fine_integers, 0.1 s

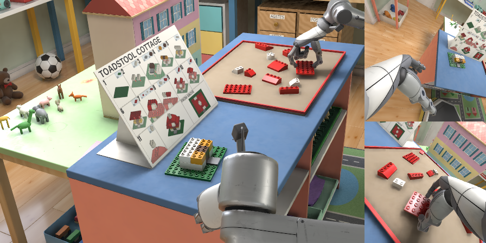R 201 -613 41, 1 5 -100, 97 -26 0, 33, tips 14 16 127, 17 83 126, 7 47 74, -11 45 66. L 603 298 176, -53 -63 -57, -83 25 50, 104, tips 9 10 133, 25 -112 135, 6 -113 135, -11 -113 131. Base. Camera 719 974 716, -3 -88 -48, -100 7 -7
20124,-61261,4094,-24647,-18918,-643,3341,1351,1551,12673,1692,8322,12617,673,4701,7399,-1066,4457,6604,60304,29843,17617,15042,-15787,1185,10370,876,994,13308,2490,-11245,13485,650,-11257,13531,-1136,-11314,13133,0,0,0

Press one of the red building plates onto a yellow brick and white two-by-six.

23288,-59570,6851,-24260,-19336,-716,1835,1347,2158,12623,1707,7877,12482,671,4700,7416,-1065,4457,6555,60331,29855,17587,15036,-15780,1183,10370,877,991,13309,2492,-11246,13485,650,-11256,13531,-1137,-11314,13133,0,8,2
